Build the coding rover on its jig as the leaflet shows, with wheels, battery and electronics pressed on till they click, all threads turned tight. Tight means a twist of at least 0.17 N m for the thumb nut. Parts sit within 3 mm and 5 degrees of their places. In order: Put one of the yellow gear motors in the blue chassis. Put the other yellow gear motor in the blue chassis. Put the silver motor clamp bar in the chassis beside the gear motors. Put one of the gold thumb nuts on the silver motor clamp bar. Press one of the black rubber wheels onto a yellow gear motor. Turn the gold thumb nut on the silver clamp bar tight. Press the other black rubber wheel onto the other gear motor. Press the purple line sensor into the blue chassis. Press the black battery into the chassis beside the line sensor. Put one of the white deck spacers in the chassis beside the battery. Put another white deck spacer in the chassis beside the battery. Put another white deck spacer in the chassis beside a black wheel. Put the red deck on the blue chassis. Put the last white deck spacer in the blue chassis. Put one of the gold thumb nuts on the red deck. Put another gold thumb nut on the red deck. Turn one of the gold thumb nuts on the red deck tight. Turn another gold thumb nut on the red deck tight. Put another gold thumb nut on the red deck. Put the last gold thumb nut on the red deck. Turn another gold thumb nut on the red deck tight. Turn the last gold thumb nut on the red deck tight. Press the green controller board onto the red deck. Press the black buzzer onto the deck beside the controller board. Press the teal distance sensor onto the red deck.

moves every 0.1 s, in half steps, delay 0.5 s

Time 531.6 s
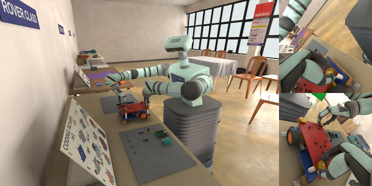C521 R468612495501600499583499444021t511524604i520556605m505557605e488573565 L513612486501600500519500402023t514478604i520443605m505442605e561555408

R503498503500568500500 Lt502475491i498512496m499510496
R503496503498572500500t504523491
R502498500498572500500t507523491 Lm499510496
R502498500500572500500t510522491m499489495 Lt503476491m500509496
R502496500500554500500t512522492
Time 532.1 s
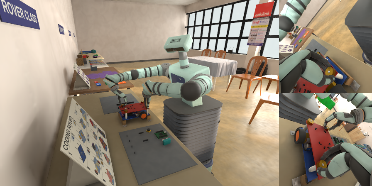C521 R468613495500600500580500440018t512525604i520554604m505555604e488574569 L513613486501600500519500402018t513477604i520446605m505447605e561555408

hold
Rt516522492m499487495
hold
R502496500500502502500m500489496
Rt508510498i498496499m500495498 Lt501489497i499505499m500504499
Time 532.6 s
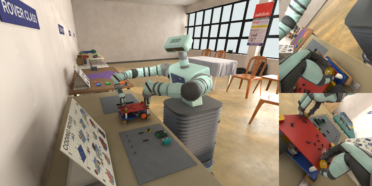C521 R469613495500600500526500404015t503527602i521552604m506556605e487573585 L514613486501600500519500402016t512476604i520447605m504448604e561555408

Rt499500500i500499500m500501500 L501496502t500501500i500499500m500499500
R504494501t498500500i500501500 L502494500
R501494502t499499500i500501500m500501500 Lt500501500i500498500m500498500
R501494502t500499499i500502499m500502499 L501494502t500502500i500498500m500498500
Rt501497499i500503499m500503499 Lt500503500i500497500m500497500
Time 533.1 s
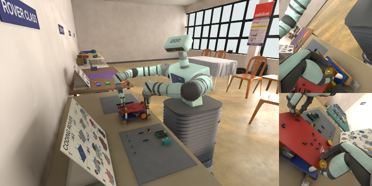C521 R468613495499600500521500402015t505527603i521553605m505555605e487573586 L513613486501600500519500402016t512476604i520446605m505448604e561555408

R502486500t505492500i499507500m500507500 L502486500t500506500i500495500m500494500
R502476500t507496502i499504501m500503501 L502476500t500501500i500498500m500497500
R503458511500504500500t506493502i499507501m500506501 L507464489500498500500t500504500i500495500m501494500
R505440528500508498500t505490501i499510500m500509500 L513452472t500508500i500491500m501490500
R511438558500516500500t503485500i499515500m500515500 L522464442500494500500t500514500i500486500m500485500e556480474
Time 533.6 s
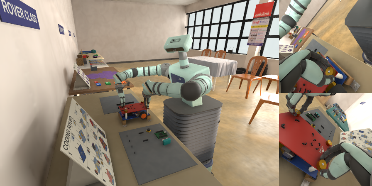C521 R468612495499600500521500402020t503524603i522555605m505558605e487573586 L513612486501600500519500402022t512479604i520444605m505445605e561555408

R515452592500526500500t502482500i499517500m500517500 L535496408500492500500t500516500i500484500m500484500
R517470615500532500500t501481500i500518500m500518500 L543530385498490500500i500489500
R519488626500536498500t501483499i500515499m500514500 L545560375498488500500
R520498630500538498500 L545576375500490500500
R519500632500538498500 L544580377498490500500
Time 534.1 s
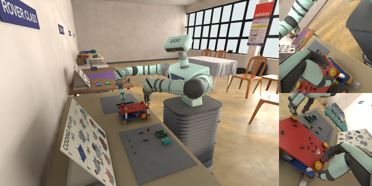C521 R469602500500600500516500401041t511514604i520566605m505568605e488566593 L515604481500600500521500402038t512486604i520435605m505435605e569550404

R518498628500536498500 L537568400498492500500
R518498622502534499500 L527546432498494500500e527504498
R515504600502528499500 L515526465e508500502
R510512568502520499500 L505510487
R506512536500510498500
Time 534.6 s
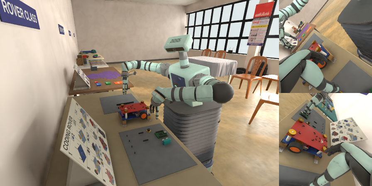C521 R474597532499600499483499401081t513490604i520589604m505589606e504557628 L526617449500600501530501405065t512500604i520422605m505422605e597555396

hold
R501498502 L502496500
hold
hold
L502502500
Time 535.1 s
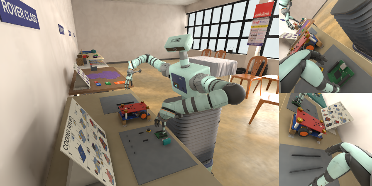C521 R478599558499600500458500409081t513489603i520589604m505590606e524547643 L531627436500600500534500406066t512500604i520422605m505422605e601555395

L502508500500498500500
L502518500
L504530499
L502528500
L502518500t501499500m500501500
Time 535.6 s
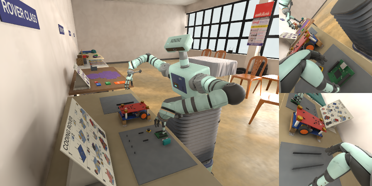C521 R478599559500600500458500409081t513489603i520589604m505590606e524547643 L531627436500600500534500406066t512500604i520422605m505422605e601555395

L502510500t501494500i500505500m500505500
hold
Lt500494500i500505500m500505500
Lt500495500i500505500m500505500
Lt500495500i500505500m500505500
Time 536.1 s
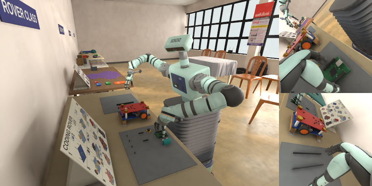C521 R477599559500600500458500409081t513489603i520589604m505590606e524547643 L531633436500600500535500406066t512500604i520422605m505422605e599558395

Lt500495500i500505500m500505500
Lt499500500i500501500m500502500
Lt500492500i500503500m500503500
Lt501484498i500507499m500506499
Lt502477497i499510499m500509498
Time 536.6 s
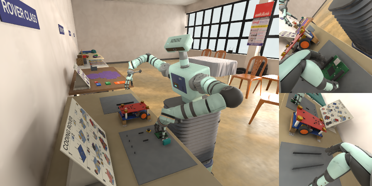C521 R477599559500600500458500409081t513489603i520589604m505590606e524547643 L531634436500600500535500406052t513493604i520428605m505428605e599558395

L502490500
L502476500t501478497i499512499m500512498
L496454509
L489432520
L473418545t501478496m499511498
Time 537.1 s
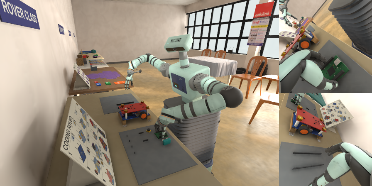C521 R477599559500600500458500409081t513489603i520589604m505590606e524547643 L531634436500600500535500406048t513491604i520430605m505430605e599558395

R501498502 L452412577
L437416598e413486512
L431424607e396484522
L429444612e387490532
L429468612e382498543
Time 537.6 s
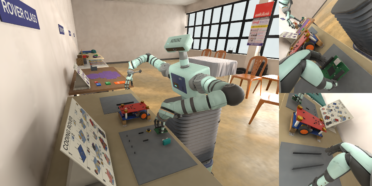C521 R478599559500600500458500409081t513489603i520589604m505590606e524547643 L529623439500600500535500406047t513491605i520431605m506431605e598554396

L432486611e386502553
L432494609e389502566
L443502591e414506559
L460508564501500502500e439510547
L479514536
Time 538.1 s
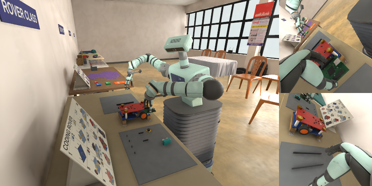C521 R477599559500600500458500409081t513489603i520589604m505590606e524547643 L510604467501600499535499406047t513490605i520431605m505431605e571551403

L493522511
L502518500
hold
L502500499
hold
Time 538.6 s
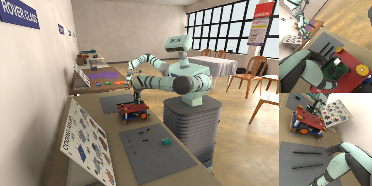C521 R477600559500600500458500409081t513489603i520589604m505590606e524547643 L495604491501600499534499406047t513490605i520431605m505431605e550551417

hold
hold
hold
L503498497
hold
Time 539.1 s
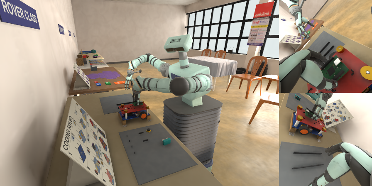C521 R477599559500600500458500409081t513489603i520589604m505590606e524547643 L494608492500600500534500406047t513490605i520431605m505431605e550553417

L502496499
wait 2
L505508497502500499500
L505518495503502497500
L502514499
L500508502
L497504503
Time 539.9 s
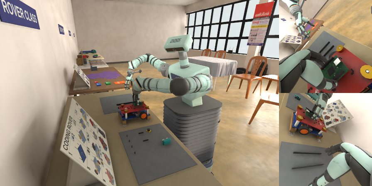C521 R477599559500600500458500409081t513489603i520589604m505590606e524547643 L494608492500600500535500406047t513490605i520431605m505431605e550553417

L500504502
L502506500
L502506499
hold
hold
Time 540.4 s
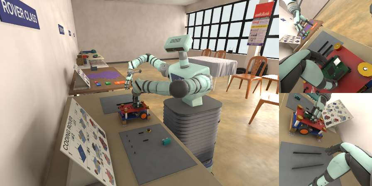C521 R477599559500600500458500409081t513489603i520589604m505590606e524547643 L494612492502600501534500406047t513490605i520431605m505431605e549556417

L502504499t503466491i498517497m500516496
Lt505455483i498524495m500522493
Lt505454482m500523493
L502506499t505453481i498526494m499524492
L504510499
L504512499
L502516499
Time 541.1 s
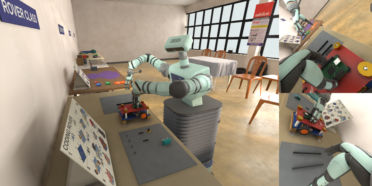C521 R477599559500600500458500409081t513489603i520589604m505590606e524547643 L494613492502600501534500406046t513490604i520431605m506431605e549557417

L502520499
L502524499
L502526499
hold
hold
L502510499t502474495i499513499m500512498
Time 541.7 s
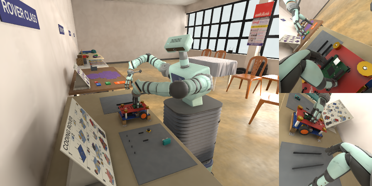C521 R478599559499600500458500409081t513489603i520589604m505590606e524547643 L494613492501600501534501406045t513490605i519432605m505432605e549557417

L502498499500500500500t500499500i500500501m500500501
L502496499t500501500i500499500m500499500
L504496499t500501500i500499500m500499500
L504494499t500501500i500498500m500498500
L502492499t500502500i500498500m500498500
L502482500t500509499i500491500m500491500
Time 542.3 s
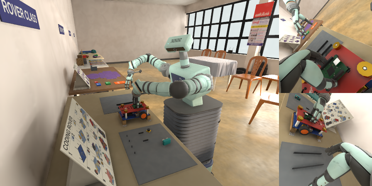C521 R477600559500600500458500409081t513489603i520589604m505590606e524547643 L494613492502600501534500406046t513491604i519432605m505432605e549557417

L505472497t499497500i501502500m501502500
L510472484500502500500t499489500i501509500m501510500
L519476465500504500500t499487500i500510499e523490481
L534486430500510500500t500489500i500510500m500510500e549498460
L547494398500514500500t500497500i500502500m500502500e571510445
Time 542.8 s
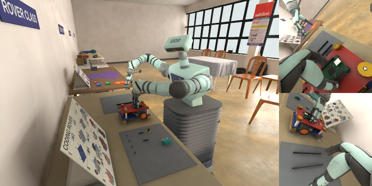C521 R477599559500600500458500409081t513489603i520589604m505590606e524547643 L494612492501600501534500406053t513494604i519428606m505428605e549556417

L554500381500516500500t500501500i500502500m500501500e581510446
L557508378498518500500t500501500i500501500
L553524383498516500500t500496499i500504499m500503499
L548546396498514500500t500498500i500502500m500502500
L534566428498510500500t500498500
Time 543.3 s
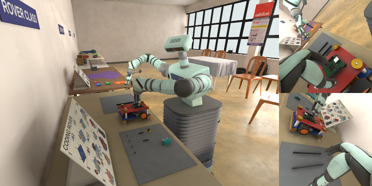C521 R477599559500600500458500409081t513489603i520589604m505590606e524547643 L499606480501600501529500404035t513485604i520436605m506437605e561554408

L520574460498506500500t501494500i500503500m500503500
L509560482t500499500i500501500m500501500e500524498
L503536497m499500500e491514502
L502516500i500499500m500499500
L502502500500500500500
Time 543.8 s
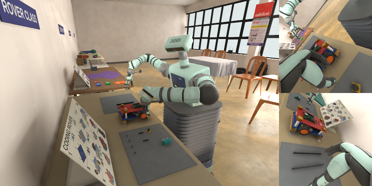C521 R478599559500600500458500409081t513489603i520589604m505590606e524547643 L512614450500600500515500401031t513483604i520439605m506439605e580560398

hold
hold
hold
hold
L501498502
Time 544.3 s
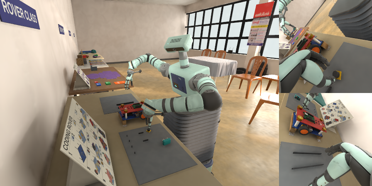C521 R477599559500600500458500409081t513489603i520589604m505590606e524547643 L514626446500600500513500401029t513482604i520440605m505440605e580563398

hold
L501496502
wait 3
L504504501500502500500
L504512501
L502522500
L502530500
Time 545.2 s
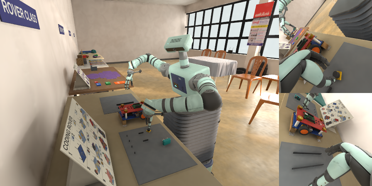C521 R477599559500600500458500409081t513489603i520589604m505590606e524547643 L514626447500600500513500401029t513482604i520440605m506440605e580563398

L502526499
L502516499t500498500i500502500m500502500
L502506500t500495500i500505500m500504500
Lm500504500
Lt500496500i500505500m500504500
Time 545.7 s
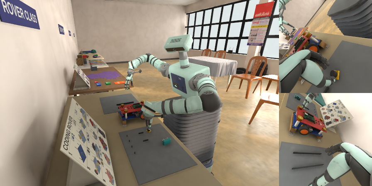C521 R477599559500600500458500409081t513489603i520589604m505590606e524547643 L514631447500600500512500401029t513482604i520440605m506440605e579566398

Lt500496500i500505500m500504500
Li500505500m500504500
Lt500497500i500505500m500505500
Lt500497500i500505500m500505500
Lt500501500m500499500
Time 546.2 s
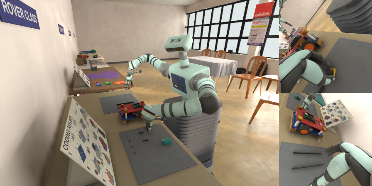C521 R477599559500600500458500409081t513489603i520589604m505590606e524547643 L514634447500600500512500401021t513477604i520445605m506444605e579567398

Lt500496499i499501499m500501499
Lt501490497i499503498m499503498
hold
L502496500t501493498i499502499
L502484500t501493498i499503499
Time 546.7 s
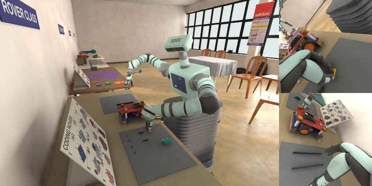C521 R477599559500600500458500409081t513489603i520589604m505590606e524547643 L514634447500600500512500401014t513476605i521450606m506448606e579567398

L501468502i499504499
L493446513500492500500i499505499
L481426526500482500500
L460414554500462500500e477454511
L439412580500444500500
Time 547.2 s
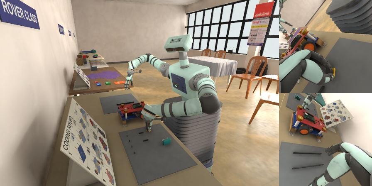C521 R477599559500600500458500409081t513489603i520589604m505590606e524547643 L514633447500600500512500401012t513474604i520449605m505449604e579567398

L425420595500432500500t500492498
L419434604501426502500t501491498i499506498m500503499
L421458604501426502500t501490497
L427480597501430502500t501489497i499507498m500504499
L442496576501446502500
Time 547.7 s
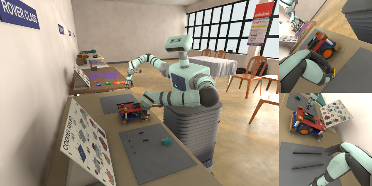C521 R477599559500600500458500409081t513489603i520589604m505590606e524547643 L505613458501600499539499408012t513474604i520449605m505449604e574556401

L461506552500462502500e445484557
L482516524499480504500t501488497e470496532
L497520505
L502514499t501490497i499506498m500503499
L502504499500500500500t501492498i499505498m500502499
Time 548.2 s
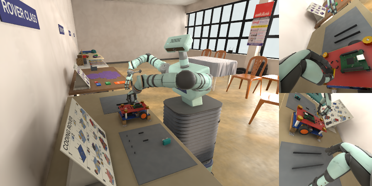C521 R477600559500600500458500409081t513489603i520589604m505590606e524547643 L485604484501600500586499450011t512474604i520450605m505450605e552543418

hold
hold
L506506501498496500500
L510514500498494501500
L506512499498496501500
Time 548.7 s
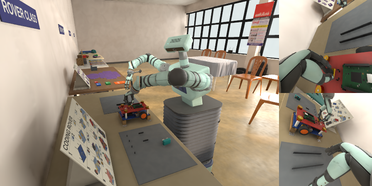C521 R477599559500600500458500409081t513489603i520589604m505590606e524547643 L482608487500600500590500457011t512474604i520450605m505450605e548543422

L500508500
L496504499
L499504498
L502506499
L504506499
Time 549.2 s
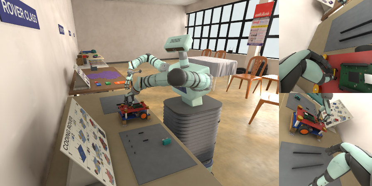C521 R477599559500600500458500409081t513489603i520589604m505590606e524547643 L483611488500600498592499460011t512474604i520450605m505450605e547544422

hold
Lt502490497m500504499
Lt502489497i499506499
Lt502488496i499506498
Lt501491498i499505499m500503499
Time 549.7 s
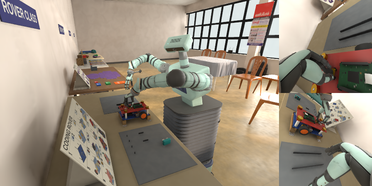C521 R477599559500600500458500409081t513489603i520589604m505590606e524547643 L482612488500600498592500460011t512474604i520450605m505450604e547545423

L502500500t500497499i500501499m500501499
L502496500t500501500i500499500m500499500
L502494499t500501500i500498500m500498500
L502492499t500502500i500498500m500498500
L504486499t500503500i500497500m500497500
L504478499t500503500i500497500m500497500
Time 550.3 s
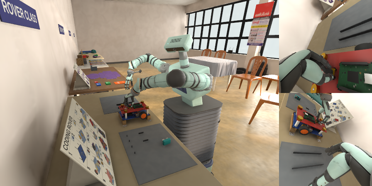C521 R477599559500600500458500409081t513489603i520589604m505590606e524547643 L482612488500600498592500460011t512474604i520450605m505450604e546545423

L504478499502500500500i500496500
L505482497t501496500i500503500m501501501
L503488497502500500500t501494500i500505500m501503501
L502496499t501494500
Lt501495500i500506500m500505500
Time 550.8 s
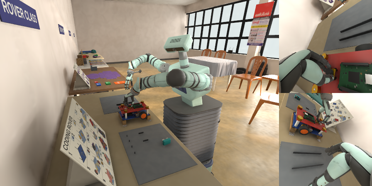C521 R477599559500600500458500409081t513489603i520589604m505590606e524547643 L482610488500600498592499460017t512477604i520447605m505447604e547543423

L502500499t500495500i500505500m500505500
L502500499t500496500i500506500m500505500
L502500500t500495500i500506500m500505500
L504500501t500495500m500505500
L504500499t500495500m500505500
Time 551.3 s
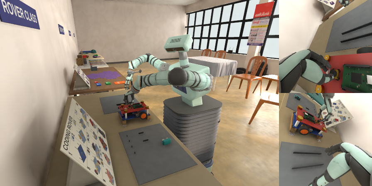C521 R477599559500600500458500409081t513489603i520589604m505590606e524547643 L482608487500600500592500460011t513473604i520450605m506448605e548543422

L502504499t500495499i499504499m500503499
L502506499t502481492i497510496m499509495
L502508499t502480491m499510495
L502510499t502482492m499508496
L500514500t502485494i498505497m498506497
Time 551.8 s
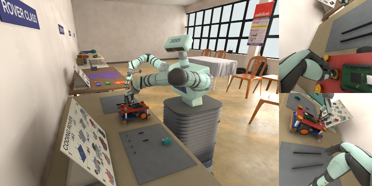C521 R477599559500600500458500409081t513489603i520589604m505590606e524547643 L482608487500600500592500460000t513466605i520457606m506456605e548543422

L500518500t501489496i498503498m498504498
L500522498t501487495i498504498
L500526498t504474487i496510495m499510494
Lt504473486i496511495m499511494
Lt504472485m499511493
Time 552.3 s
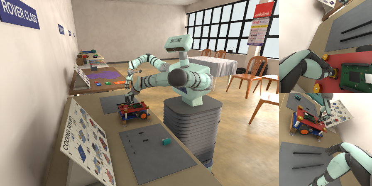C521 R478599559499600500458500409081t513489603i520589604m505590606e524547643 L482609487499600500592501460000t513464604i520460605m507459604e548544422

hold
Lt504476488i496509496m500508495
hold
L500510500t502488495i498502499m500502499
L500496500t504473485i494510494m500509494
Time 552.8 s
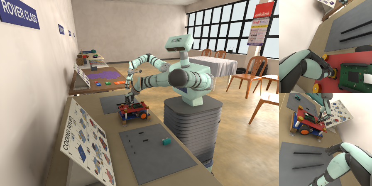C521 R478599559499600500458500409081t513489603i520589604m505590606e524547643 L483610487499600500592501460000t512463604i520461604m504462604e547545422

L502484500t503479489i495508495m500507495
L504476499t502492497i499502499m500502499
L515472489500504502500t501502500i500494502m501496500
L527474472500508502500t500516502i501484503m501485502
L546484445500514500500t500525502i501477502m501481501
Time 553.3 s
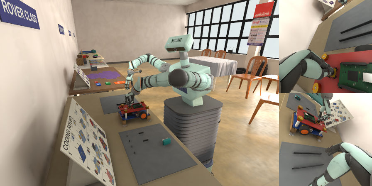C521 R477600559500600500458500409081t513489603i520589604m505590606e524547643 L483610487500600500592500460000t512462604i520462604m504461604e548544422

L560494422500522500500t500524502m500480501e574502440
L570500408500526500500t500515500i499486499
L577500404500528498500i498493499
L579498402500528498500
L580500400500528498500
